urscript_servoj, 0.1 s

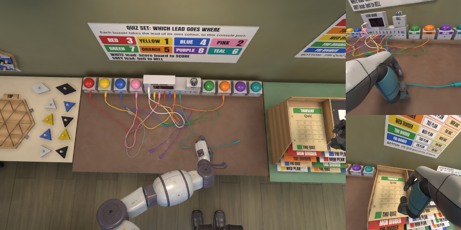R joints 119 74 -90 121 68 -76 77, 659 -353 341, 0 20 -98, 91 -41 -9, 10, tips 24 37 133, 26 80 135, 9 54 92. L joints 76 53 -90 121 11 -69 124, 635 132 9, 22 -37 -90, -87 -50 0, 10, tips 24 -37 133, 26 -80 135, 9 -54 93. Torso joints 492. Base. Camera 544 338 1236, 22 0 -98, 2 -100 1
servoj([2.0753, 1.2973, -1.5706, 2.1031, 1.1827, -1.3338, 1.3378]) # right
rq_move(234) # right
set_thumb([0.024, 0.037, 0.133]) # right
set_index([0.026, 0.080, 0.135]) # right
set_middle([0.009, 0.054, 0.092]) # right
servoj([1.3246, 0.9186, -1.5699, 2.1060, 0.1971, -1.1960, 2.1675]) # left
rq_move(233) # left
set_thumb([0.024, -0.037, 0.133]) # left
set_index([0.026, -0.080, 0.135]) # left
set_middle([0.009, -0.054, 0.093]) # left
set_torso([0.492])
set_base([0.000, 0.000, 0.0000])

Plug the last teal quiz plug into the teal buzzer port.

set_middle([0.009, 0.055, 0.092]) # right
servoj([1.3356, 0.9261, -1.5585, 2.1258, 0.2173, -1.2109, 2.1558]) # left
rq_move(234) # left
set_middle([0.008, -0.055, 0.093]) # left
